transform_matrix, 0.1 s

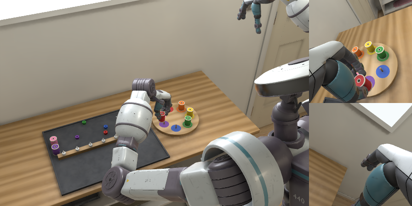R 695 -401 531, 0 0 -100, 99 -14 0, 119, tips 21 -14 152, 30 130 154, 6 130 155. L 740 27 124, -1 1 -100, -42 91 2, 24, tips 21 -36 153, 34 -81 154, 8 -81 155. Camera -356 694 1272, 66 -38 -64, -49 -87 1
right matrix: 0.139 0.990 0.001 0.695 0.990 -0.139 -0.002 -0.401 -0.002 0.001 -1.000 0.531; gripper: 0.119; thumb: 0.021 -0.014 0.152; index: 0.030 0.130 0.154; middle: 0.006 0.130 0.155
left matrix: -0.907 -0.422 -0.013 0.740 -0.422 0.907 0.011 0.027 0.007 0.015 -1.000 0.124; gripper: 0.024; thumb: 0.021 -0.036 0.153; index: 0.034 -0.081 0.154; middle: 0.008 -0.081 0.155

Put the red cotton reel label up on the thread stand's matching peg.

right matrix: 0.138 0.990 0.002 0.695 0.990 -0.138 -0.001 -0.401 0.000 0.002 -1.000 0.531
left matrix: -0.906 -0.423 -0.002 0.781 -0.423 0.906 0.009 -0.014 -0.002 0.010 -1.000 0.125; gripper: 0.009; thumb: 0.022 -0.052 0.149; index: 0.032 -0.073 0.152; middle: 0.008 -0.074 0.152
